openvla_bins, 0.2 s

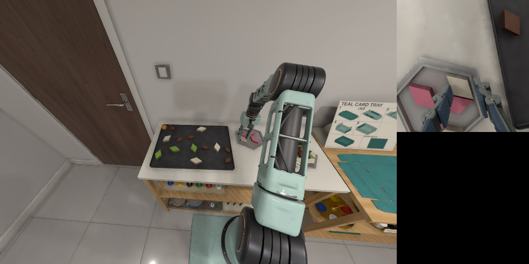R 299 26 874, 1 68 73, -100 -2 3, 39. Base. Camera 714, 0 -68 -73

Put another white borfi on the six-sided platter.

103 126 114 128 139 140 88 128 128 128
